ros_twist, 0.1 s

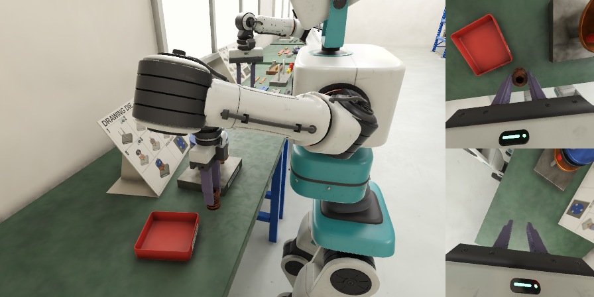R 352 -343 1074, 0 0 -100, 95 31 0, 38. L 332 163 935, 0 0 -100, -7 -100 0, 38. Base. Camera 112 724 1394, 28 -84 -47, -96 -29 -5

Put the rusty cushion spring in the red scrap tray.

right_twist: {linear: {x: 0.000, y: 0.000, z: 0.000}, angular: {x: 0.00, y: 0.00, z: 0.00}}
right_gripper: {position: 0.038}
left_twist: {linear: {x: 0.135, y: 0.129, z: 0.032}, angular: {x: 0.00, y: 0.00, z: 0.00}}
left_gripper: {position: 0.028}
cmd_vel: {linear: {x: 0.000, y: 0.000}, angular: {z: 0.00}}
